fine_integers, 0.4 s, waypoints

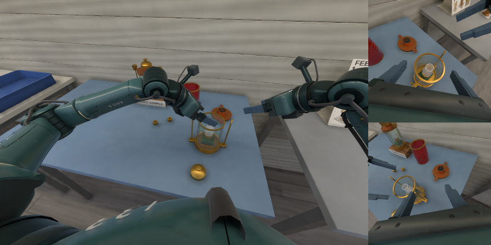R 505 -138 221, 55 49 -68, 66 -75 0, 75. L 478 27 188, 42 -61 -67, -82 -57 1, 110. Base. Head 13 44. Camera 109 18 488, 70 16 -70, 22 -98 0
50548,-13811,22114,-24713,-9345,-10811,7484,47815,2660,18813,22800,-11793,10019,10955,0,0,0,2233,7687

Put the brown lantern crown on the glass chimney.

62574,-9384,14810,-27087,-6189,-11037,7484,42573,13619,19320,23120,-10990,10573,10955,7,-3,-1,2238,7679
